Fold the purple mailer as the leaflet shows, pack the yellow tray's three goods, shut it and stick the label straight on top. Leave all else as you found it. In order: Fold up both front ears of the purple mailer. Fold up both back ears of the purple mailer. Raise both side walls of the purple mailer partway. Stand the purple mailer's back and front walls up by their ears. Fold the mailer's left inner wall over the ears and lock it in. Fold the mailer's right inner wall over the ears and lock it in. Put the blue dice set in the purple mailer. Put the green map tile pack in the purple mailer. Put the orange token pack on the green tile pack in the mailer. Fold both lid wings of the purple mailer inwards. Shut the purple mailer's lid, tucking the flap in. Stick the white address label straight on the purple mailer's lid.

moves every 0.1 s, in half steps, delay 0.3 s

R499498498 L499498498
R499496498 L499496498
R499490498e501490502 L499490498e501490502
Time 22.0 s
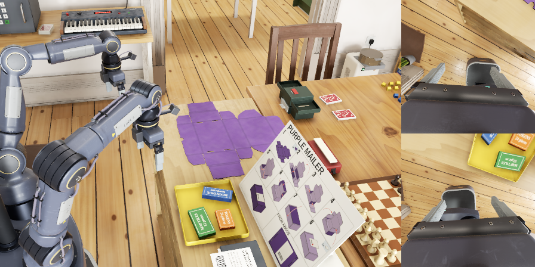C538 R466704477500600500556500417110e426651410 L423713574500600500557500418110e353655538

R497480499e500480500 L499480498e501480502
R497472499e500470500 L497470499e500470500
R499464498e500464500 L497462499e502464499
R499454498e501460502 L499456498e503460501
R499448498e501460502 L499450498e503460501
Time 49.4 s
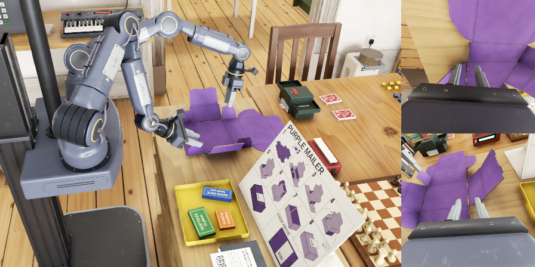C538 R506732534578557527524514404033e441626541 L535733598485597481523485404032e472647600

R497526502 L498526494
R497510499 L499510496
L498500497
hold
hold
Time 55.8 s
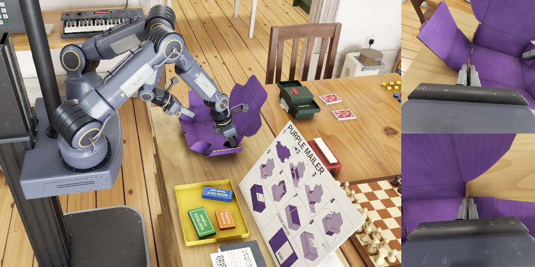C538 R538743544534594511527502404002e477626514 L498740587577561518534485407003e470629561

hold
L506502501499502516500
L512504499496504532500
R498500501499500496500 L516508499494506548500
R497502502500502493500 L518510497493508556500
R496502501502502489500 L516512499493510561500
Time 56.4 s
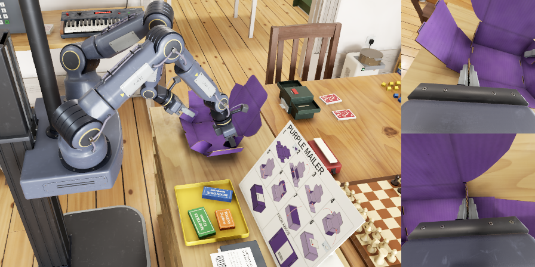C538 R538743543534593511527502404002e476626515 L499740587572568517534487407002e468626562

R496502501503502486500 L516514499492512562500
R496502501503502483500 L514516500490512563500
R493504500504500481500 L512518499489512561500
R492506498505500475500 L512516499488510557500
R491508497507500468500 L503508498493506532500
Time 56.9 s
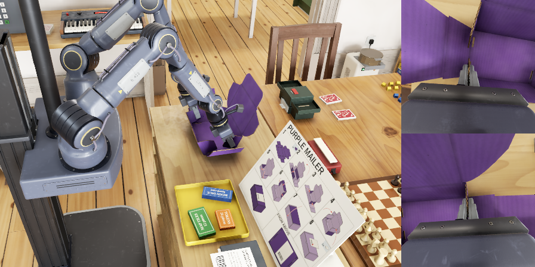C538 R538743544543590511524500403002e472626520 L504743587526596506530498405002e459613578

R491510497508500465500 L498502497
R492514498506498474500
R497516499503498483500
R499516498 L499500498499500503500
R499518498 L499500498499500503512
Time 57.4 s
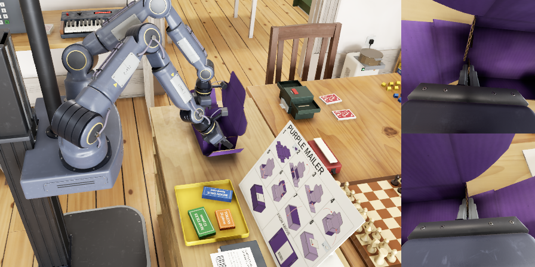C538 R536744543567573516523500403002e458633537 L506745587494600499524500403002e464623590

hold
hold
hold
hold
hold
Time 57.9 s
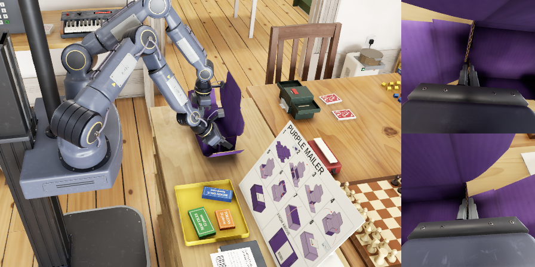C538 R536744543569570517524500403002e455637541 L506746587495600499524500403002e464623590

L499484498
L499444498
L500408507501500497516
L503400529500498486500
L507404556499498471539
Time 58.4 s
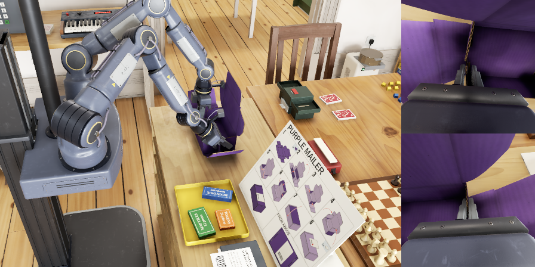C538 R536744543570570517524500403002e455637541 L506743587494600499524500403014e464622590

L508418582500498458500
L509434594500498454533
L506450600494496456500
L500468602485496461505
L491500599476498475500e442530599
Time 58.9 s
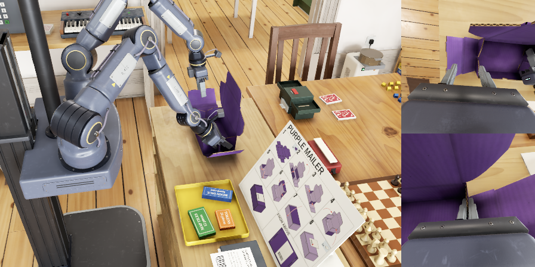C538 R536744543570570517524500403002e455637541 L507718602519598499524494403059e445605597

L484530586468500486500e469550592
L489566551469500490500
L496590515475500493500
L498586494482500495500
L499562488488500496500
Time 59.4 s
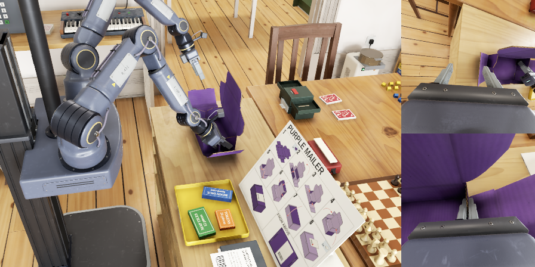C538 R536745543570570517524500403002e455637541 L506718627543588481523469408072e428609621

L500530490
L499510496
L499500498500500500500
hold
L499498496
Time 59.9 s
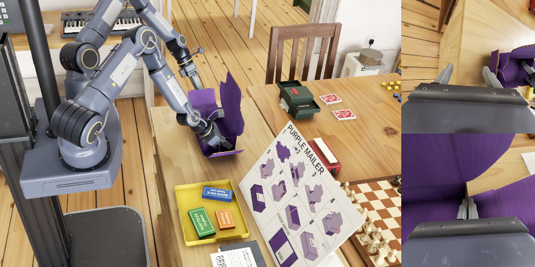C538 R536745543570570517524500403002e455637541 L506735626546583470521456413072e429626635

L501504480497500499500
L503508462494500499500
L505494455499498498500
L511474449508498497500
L518456439519496496500
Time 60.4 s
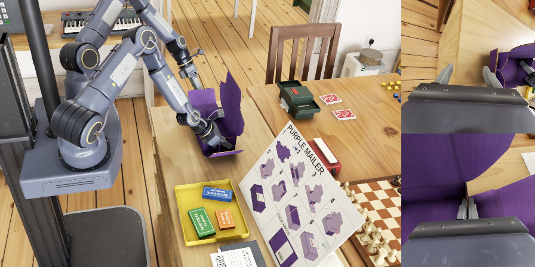C538 R536745543570570517524500403002e455637541 L506736624546583468521455413072e429626636

L524448425529496497500
L527460413531496493500
L531478408532494490500
L525496424529494489500
L519506440528496488500
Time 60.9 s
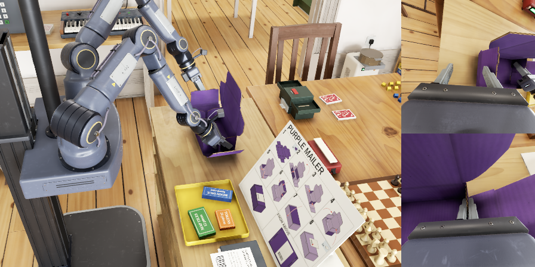C538 R536745543570570517524500403002e455637541 L511727607550585483522468408072e434616624

L517518451525498487500
L516530460523500487500e552528449
L512542475521500488500e553542468
L509548492520500491500
L506548508513500491500
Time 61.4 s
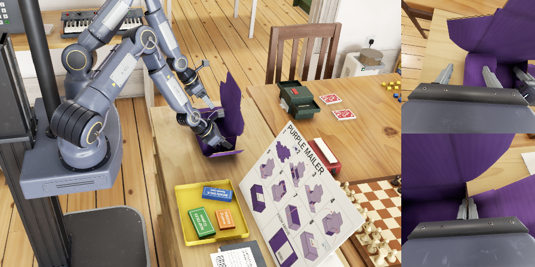C538 R536745543570570517524500403002e455637541 L517728590559580507524490403071e450609597

L501546519506500491486
L499532516510500493500
L500512507517500496460
L501502502513500498460
L501500502504500499460
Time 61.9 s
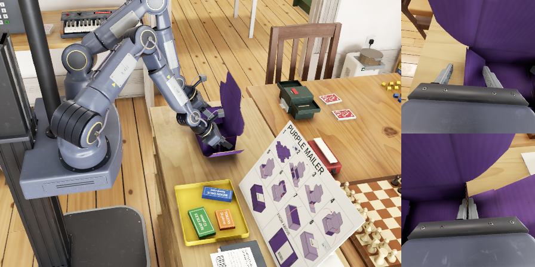C538 R536745543570570517524500403002e455637541 L519740591567573517524501403072e462622594

L499500503500498500472
hold
hold
hold
L499514506509498503500
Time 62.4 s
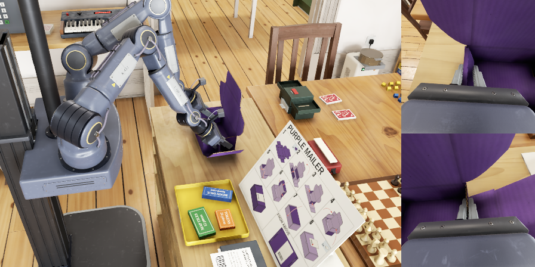C538 R536745543569570518524500403002e455637541 L519741590568570520523505403019e465624591

L498524504512498504500
L498532504508498504494
L498538504
L498536504
L497530502503498505493
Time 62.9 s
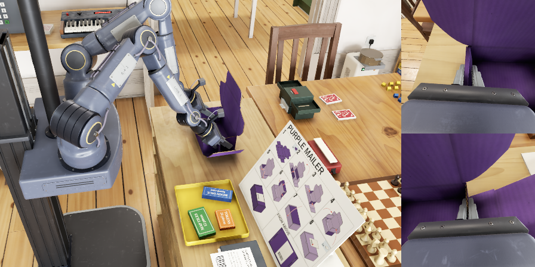C538 R536745543569570518524500403002e455637541 L519741590569569523523508403017e465625590

hold
L498528501505498504504
hold
hold
hold
hold
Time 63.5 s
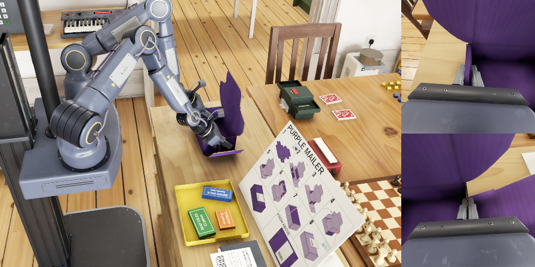C538 R536745543569570518524500403002e455637541 L519743591568570522523508403016e466626590

hold
L498514501498498501490
L500506500494498499500
L500506500
L500510500
L500516500504500499500
L500520500511500502500
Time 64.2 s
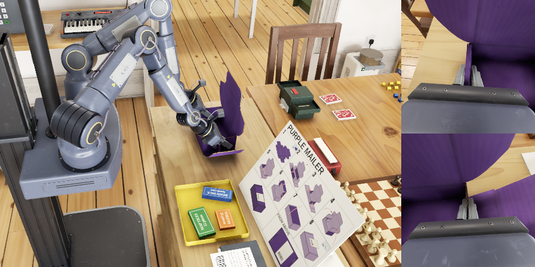C538 R536745543569570518524500403002e455637541 L519743591567571520524505403014e466626591

L502522499511500502503
hold
L500526500510500500500
L500530500513500501500
L500528500513498501500
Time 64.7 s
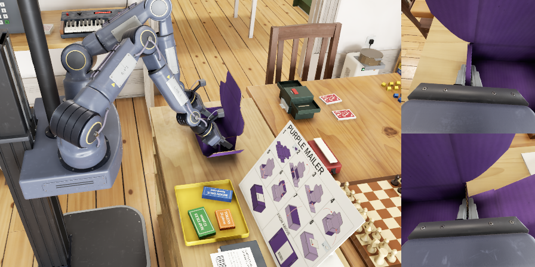C538 R536745543569570518524500403002e455637541 L519743591567571521524506403011e466626591

hold
hold
hold
R499510498
R499504498499500498512 L502524499504496495506
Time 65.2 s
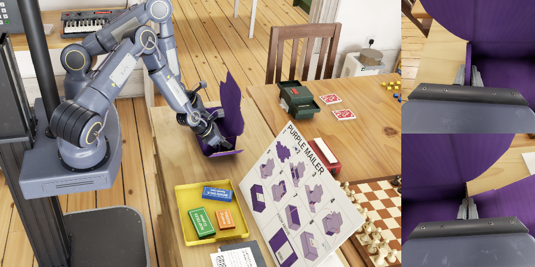C538 R536745543570570518524500403002e455637541 L519744591566572523522511403014e467626588

R499502498
hold
hold
hold
hold
R495496496 L503522498
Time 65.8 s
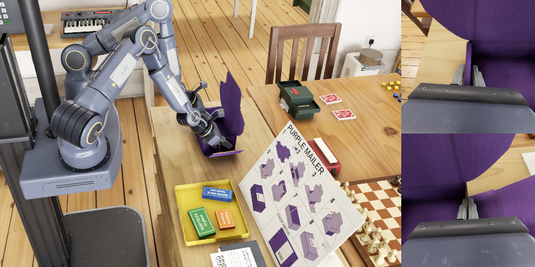C538 R536745543569570517524500403002e455637541 L518745591565573523522511403020e467626587

R473462492
R454424486502500499514
R457408466501500509500 L503514498
R477418443500500522524 L503508498
R501434424501498533500 L503508498
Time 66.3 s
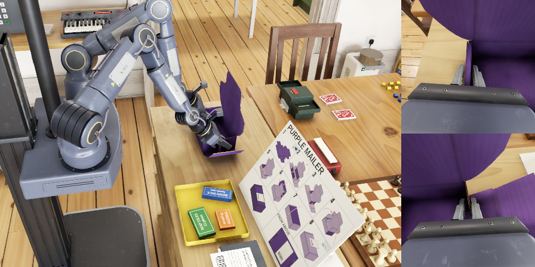C538 R533741543570570517524500403014e453634540 L518745591564573524522512403020e467626587

R516444411501498540529
R529452405503498539500
R528462407505496535500e556478300 L502510496
R525474410511496529500e540502333
R520502420521498520500e536524358
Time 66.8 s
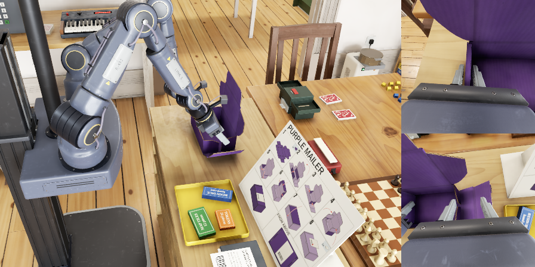C538 R529721527552583518524506403066e461604505 L518744591565572524523512403020e467626587

R520522420528500512500e535542364
R513552442530500508500e542564378
R505586472529500507500
R498594497523500506500
R496576508517500503500
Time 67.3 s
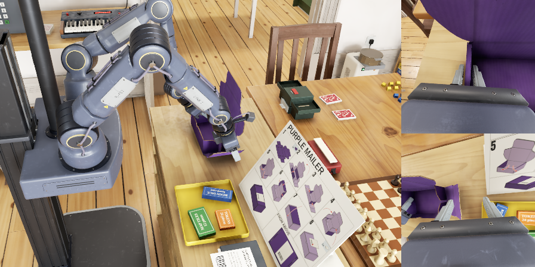C538 R535718503530590532524525406071e473606460 L518744591565572524523512403020e467626587

R495548511508500502500
hold
R498502501
R497500499
hold
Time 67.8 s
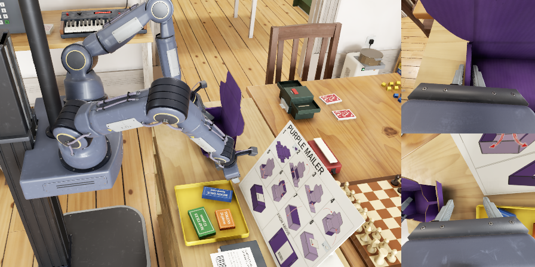C538 R536738501526583548522544413071e484627441 L518744591565572524523512403020e467626587

hold
hold
R498502501
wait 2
R498500504502500499500
R495500521504500499500
